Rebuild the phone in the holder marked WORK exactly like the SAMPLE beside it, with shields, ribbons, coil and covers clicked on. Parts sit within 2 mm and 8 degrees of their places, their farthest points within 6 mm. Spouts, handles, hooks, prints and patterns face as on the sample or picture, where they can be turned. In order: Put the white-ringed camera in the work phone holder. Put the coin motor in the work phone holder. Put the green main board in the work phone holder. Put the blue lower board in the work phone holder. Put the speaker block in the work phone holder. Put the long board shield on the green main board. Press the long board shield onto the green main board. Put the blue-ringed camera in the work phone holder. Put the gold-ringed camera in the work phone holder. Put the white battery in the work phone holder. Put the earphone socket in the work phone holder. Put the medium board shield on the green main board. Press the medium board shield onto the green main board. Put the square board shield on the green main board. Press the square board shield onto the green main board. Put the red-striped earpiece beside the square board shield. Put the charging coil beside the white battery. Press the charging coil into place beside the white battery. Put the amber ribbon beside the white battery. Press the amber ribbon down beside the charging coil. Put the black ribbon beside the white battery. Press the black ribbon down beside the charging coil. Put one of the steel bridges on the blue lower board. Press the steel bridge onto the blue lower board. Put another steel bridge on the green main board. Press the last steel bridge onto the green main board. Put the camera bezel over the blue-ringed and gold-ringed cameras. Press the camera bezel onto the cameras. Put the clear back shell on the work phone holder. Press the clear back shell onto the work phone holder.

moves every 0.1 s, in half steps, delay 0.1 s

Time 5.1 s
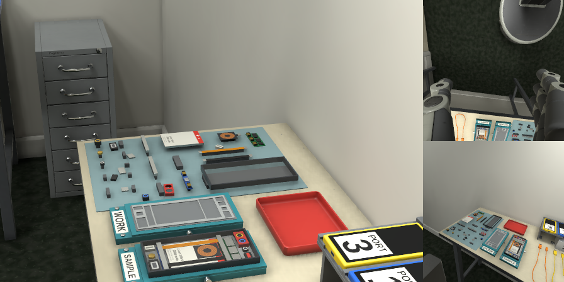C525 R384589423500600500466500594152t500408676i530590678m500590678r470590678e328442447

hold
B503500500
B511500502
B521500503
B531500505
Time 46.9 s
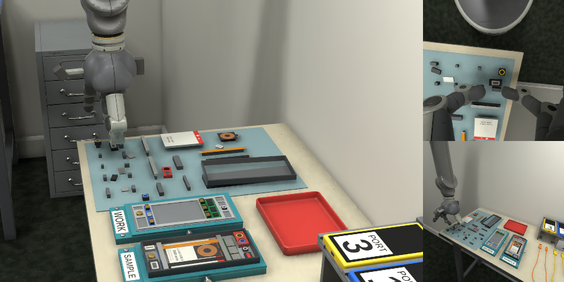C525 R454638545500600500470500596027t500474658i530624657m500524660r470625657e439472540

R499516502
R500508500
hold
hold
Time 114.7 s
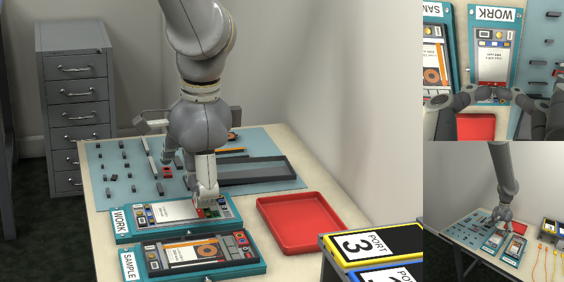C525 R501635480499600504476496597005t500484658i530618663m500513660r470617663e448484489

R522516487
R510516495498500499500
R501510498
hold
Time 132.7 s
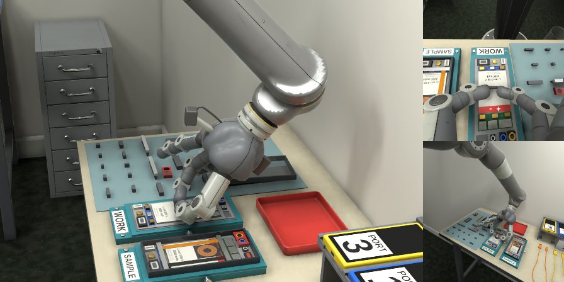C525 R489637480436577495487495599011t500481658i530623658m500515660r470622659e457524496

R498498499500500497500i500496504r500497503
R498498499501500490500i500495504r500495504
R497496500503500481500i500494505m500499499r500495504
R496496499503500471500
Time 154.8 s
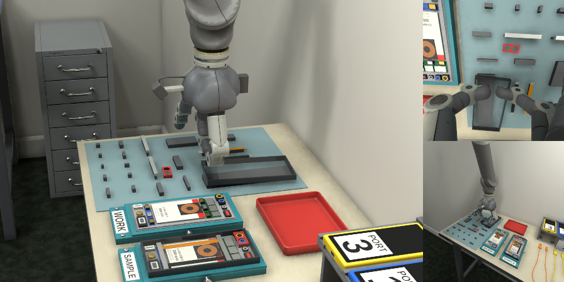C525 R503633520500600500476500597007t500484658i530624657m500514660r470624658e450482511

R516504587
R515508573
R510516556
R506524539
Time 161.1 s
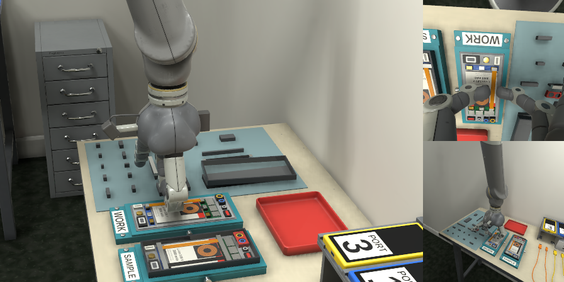C525 R485637485500600500476500597008t500483658i530625657m500514660r470625657e445478487

hold
hold
R504500501t500505500m500495500
R509502502503502500500
R510504503
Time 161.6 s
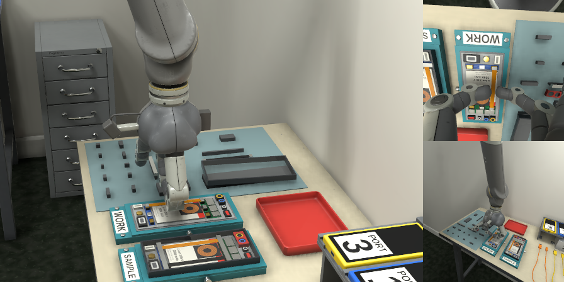C525 R486638485500600501477499597002t500486658i530625657m500511660r470625657e445479486

R507506501502502501500t500504500m500495500
R504506501t500499500m500499500
R503506500t500500499i500498502r500499501
R500504500500498500500i500497503m500499499r500498502
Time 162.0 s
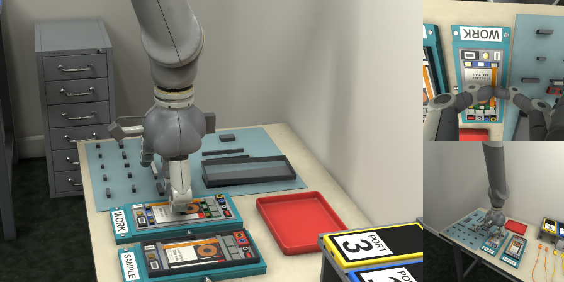C525 R488639485500600501477499597000t500488657i530624658m500509660r470625657e446480485

R500504500500496500500
R500508500
R500512500r500499501
R500518500
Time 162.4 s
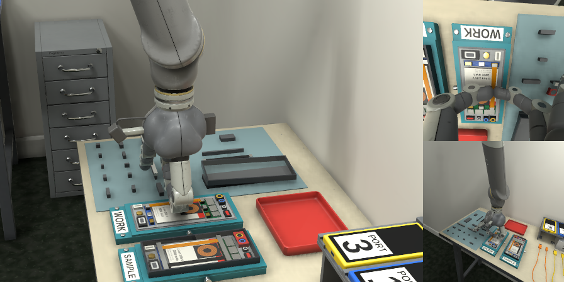C525 R488639485500600501476499597000t500488656i530622660m500509658r470623659e446481485

R500524500
R499526502t500500502i500500499
R499530502m500499502
hold
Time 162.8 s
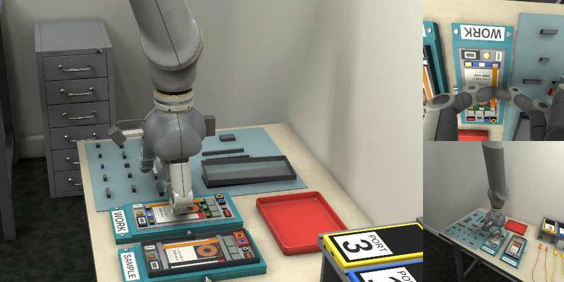C525 R488640485500600501476499597000t500489654i530619662m500510657r470623659e446482485

hold
R497514503i500505496
R497498503t500498504i500508493m500500503
R499488502t500496503i500508493m500503502r500501499
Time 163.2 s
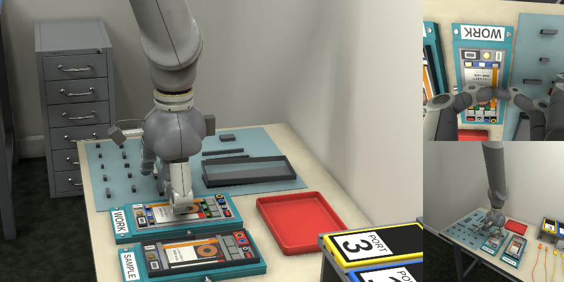C525 R488639485500600501476499597000t500489656i530620661m500509659r470623659e446481485

R500478503t500495502i500505496m500505501r500502498
R508474512i500504496
R520478522503502500500i500502498r500503497
R535486540
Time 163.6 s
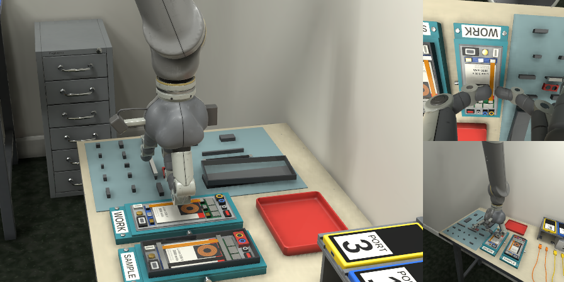C525 R490635488500600502476498597006t500484658i530624657m500514660r470622659e445478486

R547492553500504500500
R557498566500504500500r500504496
R562500573502504501500
R563500571e521528552
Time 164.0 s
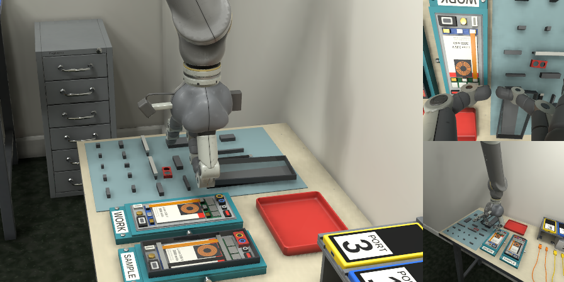C525 R502634501499600503479497598007t500484658i530625657m500514660r470622659e448482495

R558500567500502500500
R552502562501504498500
R546504551501504498500
R539506541501504498500
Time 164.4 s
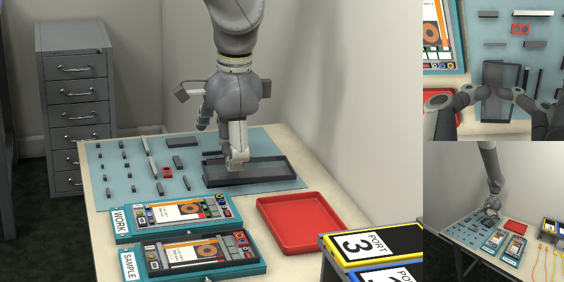C525 R514634516499600503482497598007t500484658i530625657m500514660r470622659e452488505

R530508533
R516512521503502500500
R508512509
R503508503
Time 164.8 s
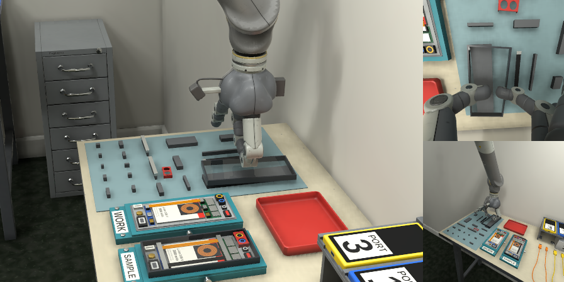C525 R518636520499600504484496599007t500484658i530625657m500514660r470622659e454493507

hold
hold
hold
R500506497
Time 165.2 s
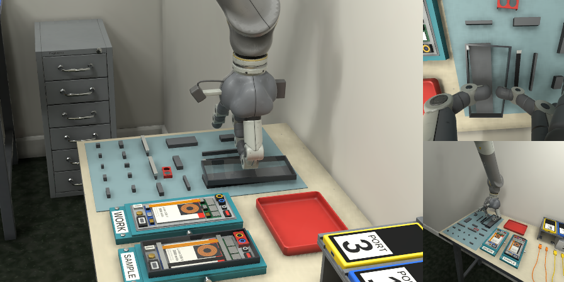C525 R518637520499600505483495599007t500484658i530625657m500514660r470622659e454493507

R500512497
R500514500
R501510498
R501506493500498500500
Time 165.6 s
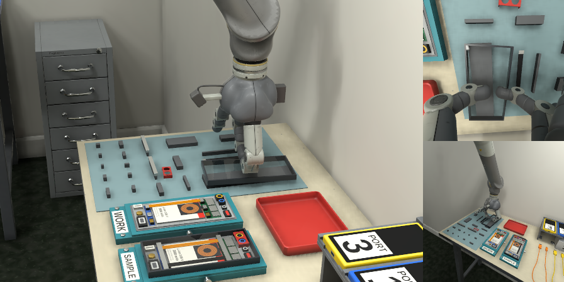C525 R518639520499600505483495598007t500484657i530625657m500514660r470622659e454495507

R501504483500496500500
R502502476500494500500
R505502473500492500500t500498501
R504502477500492500500
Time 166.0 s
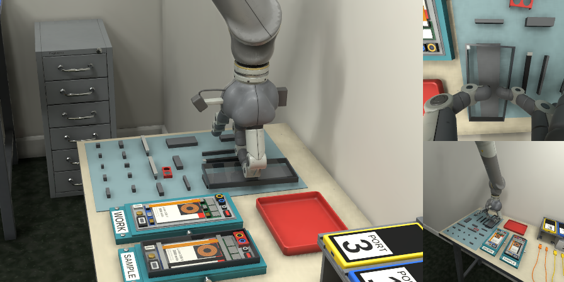C525 R519639515499600504479496598006t500485657i530625657m500514660r470622659e455496504

R501500483500494500500
R502494488500496500500t500497502
R501488496
R502486501t500499501
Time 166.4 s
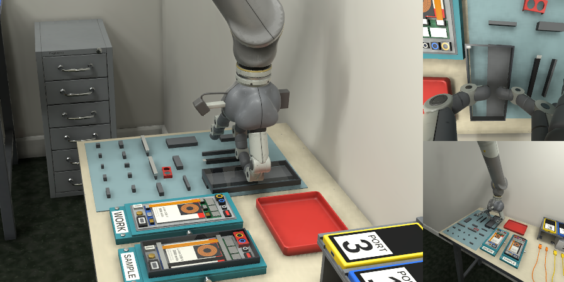C525 R519638513499600504476495597008t500482658i530625657m500514660r470622659e454495502

R500488500t500501500
R500494500
hold
hold
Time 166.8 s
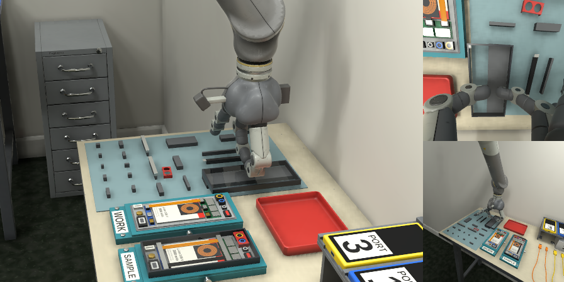C525 R519637513499600504476496597008t500483658i530625657m500514660r470622659e454494502

R494498510497500500500
R488494521496500499500
R482494534494500498500
R477496546494500498500
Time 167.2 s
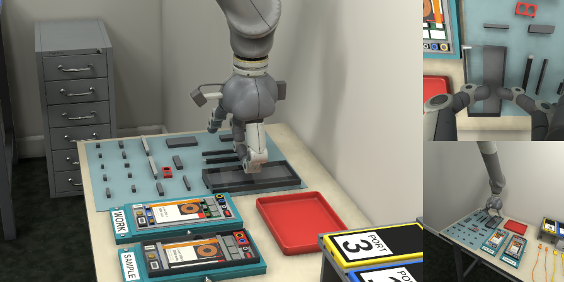C525 R516636519500600501476499597007t500483658i530625657m500514660r470622659e453491507

R472500555493500499500
R472502555493500499500
R474510549494500500500
R480514536496500499500
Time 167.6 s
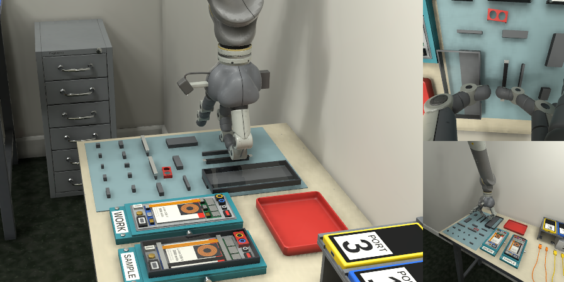C525 R510637530501600497476503597007t500483658i530625657m500514660r470622659e452489518

R489518519
R495516509
R499510502
hold
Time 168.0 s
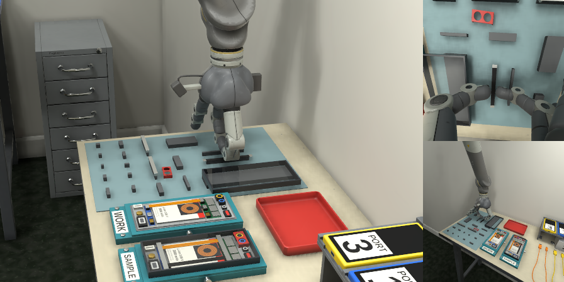C525 R509640531501600496476504597007t500483658i530625657m500514660r470622659e452490521

hold
R500504500
R500510500
R500512500
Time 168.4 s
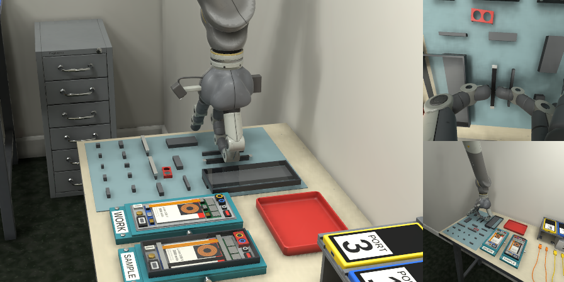C525 R509641531501600496476504597007t500483658i530625657m500514660r470622659e453491521

R500508500
R500504500
hold
hold
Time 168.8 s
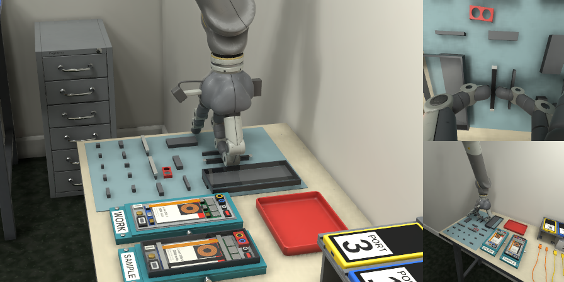C525 R510642531501600496476504597007t500483658i530625657m500514660r470622659e453492521

Rt500504499m500496500r500503498
Rt500505499m500495500
Rt500505500
Rt500504500m500495500
Rt500504500
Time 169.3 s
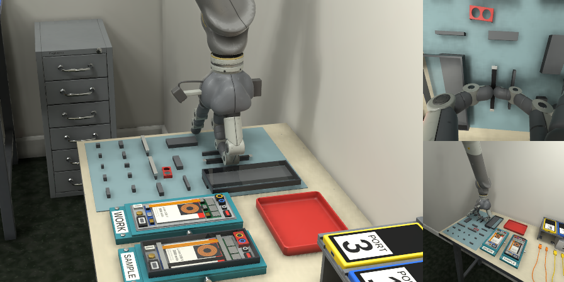C525 R509642531501600496476504597000t500488658i530625657m500509660r470624657e453492521

R499488502t500499500i500499501m500499500r500499501
R498476499i500497502m500499499r500498502
R494466485t500501499i500497503m500498499r500497503
R489462467i500497502
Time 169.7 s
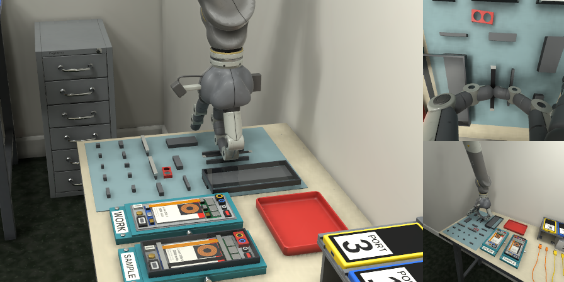C525 R508636529501600496476504597000t500488658i530623659m500509660r470623659e452488520

R481470442i500498502r500497502
R472482421r500499500
R467492409502500501500r500499501
R466498406
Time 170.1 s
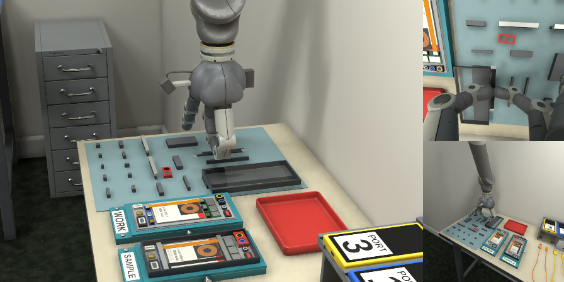C525 R503633514501600497476504597000t500488658i530621660m500509660r470621660e449481509

R466500404502500501500
R466500404r500500499
R468500405502500501500r500501499
R468500410r500500499
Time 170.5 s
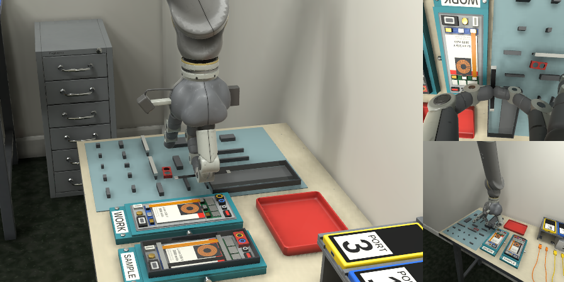C525 R495633490501600498475502597000t500488658i530621660m500509660r470621660e447478494

R470502420502500501500
R474506431502502501500r500499501
R478512445502502501500e491508461
R485516459502500501500e496512473
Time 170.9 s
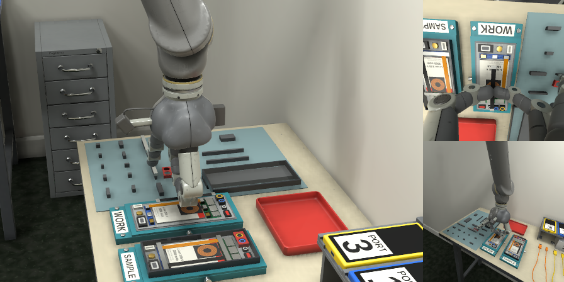C525 R490634478500600499476501597000t500488658i530621661m500509660r470621660e444478482

R492518478
R498518490
hold
R500502500
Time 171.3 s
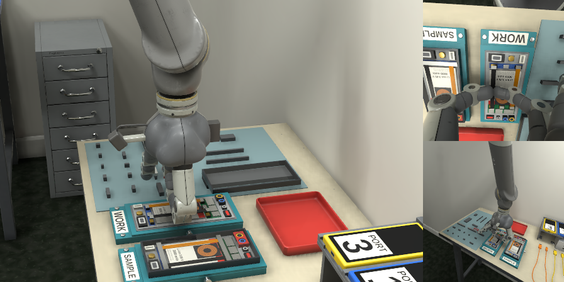C525 R489638474500600500476500597000t500488658i530621661m500509660r470620661e444481480

hold
hold
R500506500
R500510500500502500500
hold
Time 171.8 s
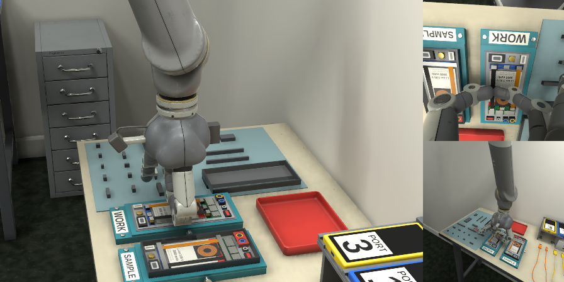C525 R489639474500600500477500597000t500488658i530621661m500509660r470620661e444482480

hold
hold
hold
hold
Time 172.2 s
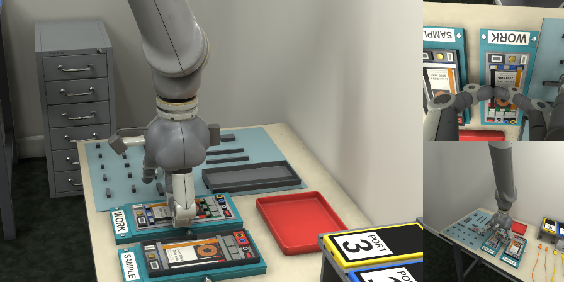C525 R489639474500600500477500597000t500488658i530621661m500509660r470620661e445482480

Rt500500499i500501499m500500499r500501499
Rt500497500i500503497m500503500r500503497
Rt500496500i500504497m500505500r500504496
Rt500496500r500504497
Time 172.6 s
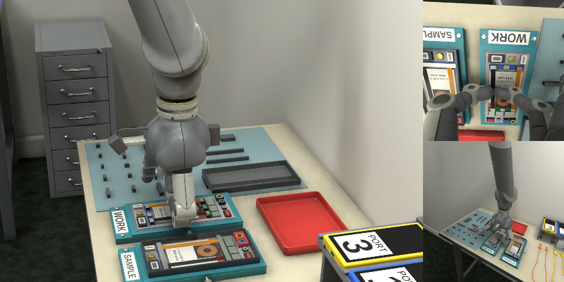C525 R489639474500600500477500597002t500486658i530623658m500511660r470622659e445482480

hold
hold
hold
hold
R500494500
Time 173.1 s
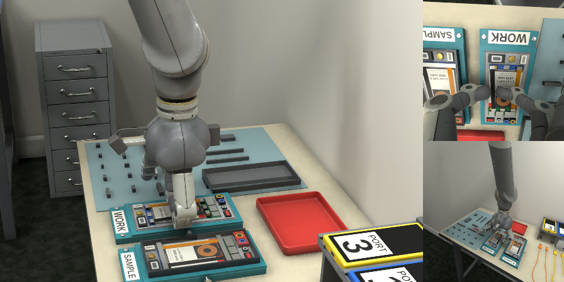C525 R489639474500600500477500597007t500484658i530625657m500514660r470625657e445482480

R500488500
R500490500
hold
hold
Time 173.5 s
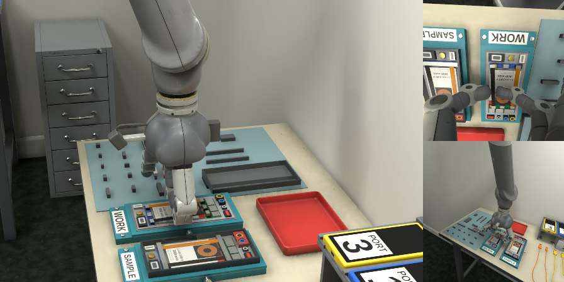C525 R489637474500600500477500597007t500484658i530625657m500514660r470625657e444480480

R504504501503492500500t500505500m500495500
R506508502504486501500t500506500
R504508498503490500500m500494500
R500506500t500504500
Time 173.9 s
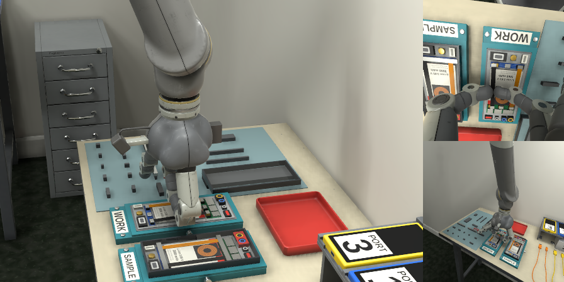C525 R490639474500600502470498595000t500488658i530625657m500509661r470625657e444482477

R499502502500506500500t500500499i500499501m500498499r500499501
R500504500500512500500i500497502r500498501
R500508500500510500500m500498499r500498502
R500512500i500497502
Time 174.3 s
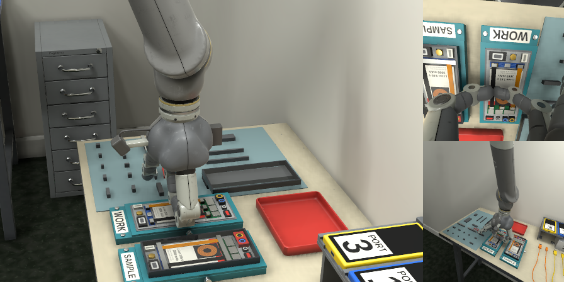C525 R490639475500600502476498597000t500488657i530621659m500508659r470623658e444483478

R500518500r500498502
R500522500t500501501i500499501r500499501
R500526500
R500530500
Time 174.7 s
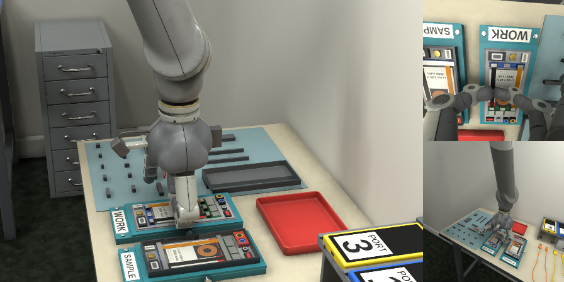C525 R490640475500600502476499597000t500488655i530620660m500509657r470622659e444483478

R500530500
hold
hold
R500514500t500499503m500498503
R500498500t500497503i500502499m500502503r500501499
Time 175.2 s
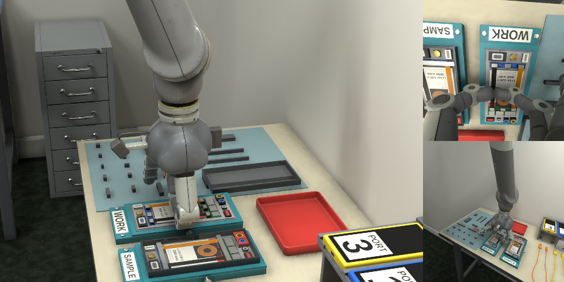C525 R490640475500600502476498597000t500489656i530620660m500509658r470622659e444483477

R500486500t500494502i500504497m500506502r500502498
R499478502t500494501i500504497m500507501
R495474512500504500500r500503497
R493478523500510500500r500504496
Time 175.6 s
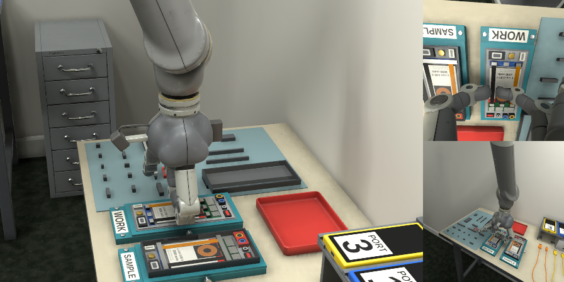C525 R490635476500600502478498598009t500483658i530624657m500515660r470622660e443480478

R491486532500520500500
R489492538499528502500
R488496539499530502500
R488498539500534500500
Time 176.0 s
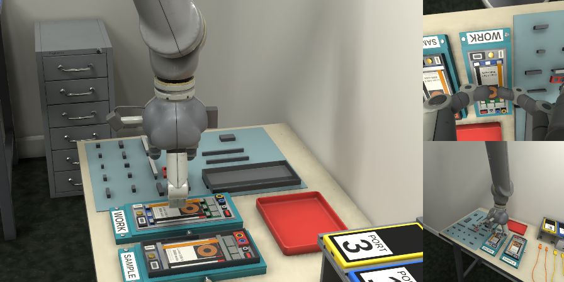C525 R488633483500600501496499600010t500482657i530625657m500516660r470622660e443476486

R488500539500536500500
R489500538500536500500
R489500538500534500500
R489500538500534500500
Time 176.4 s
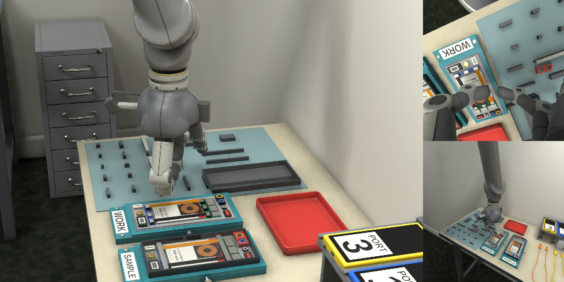C525 R485633492501600501524499597010t500482657i530625657m500516660r470622660e444474494

R488500539500534500500
R488500539499536502500
R488500539499536502500
R488500539500534500500
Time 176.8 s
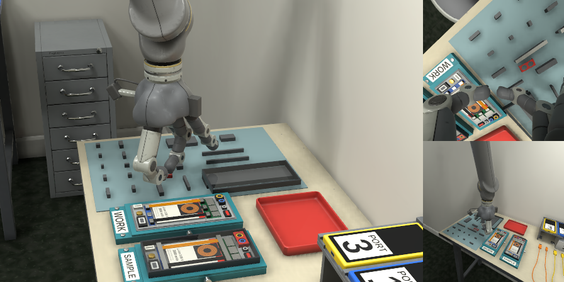C525 R482633501500600501550499587010t500482657i530625657m500516660r470622660e445473504

R489500538500534500500
R488500539500536500500
R488500539500536500500
R488500539500534500500
